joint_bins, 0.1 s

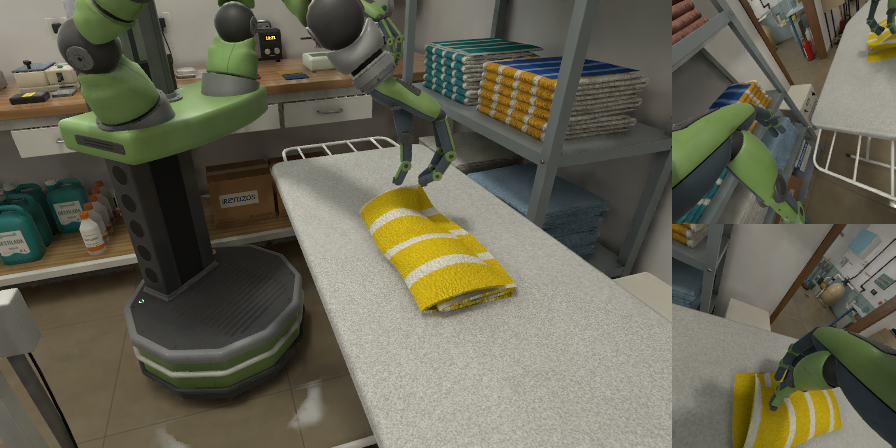R joints -28 54 -50 82 -113 -29 107, 797 -243 964, 5 -5 -100, 95 32 3, 23, tips 15 22 147, 23 60 144, 6 60 144. L joints -73 13 -67 133 -58 13 58, 515 198 1053, 0 0 -100, -100 0 0, 118, tips 15 27 141, 23 -110 144, 6 -110 144. Torso joints 493. Camera 996 -828 1236, -43 75 -51, 87 48 -3

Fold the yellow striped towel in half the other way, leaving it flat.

130 129 131 129 132 131 123 50 128 128 128 128 128 128 128 128 128 128 128 128 128 128 128 128 255 128 128 128 128 128 128 128 128 128 128
